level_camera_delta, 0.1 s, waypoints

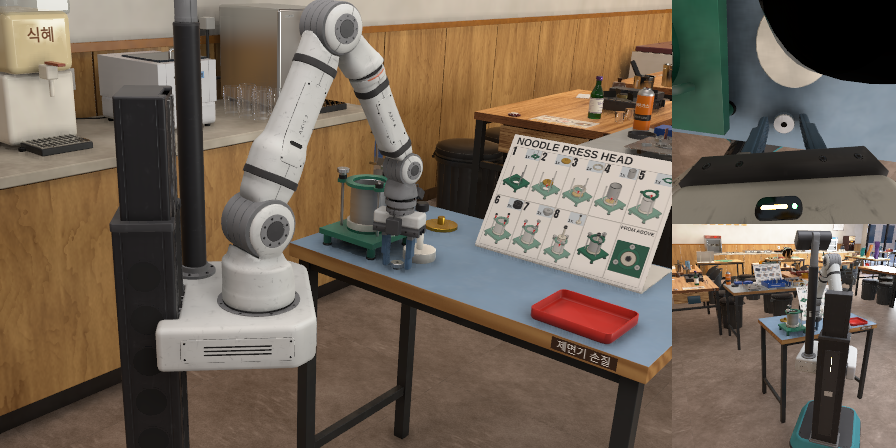R 158 638 1645, 0 100 0, 89 0 -45, 44. Base. Camera 656, 1 32 95, 100 -3 0

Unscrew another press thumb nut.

R500470500500498500500 B500500500
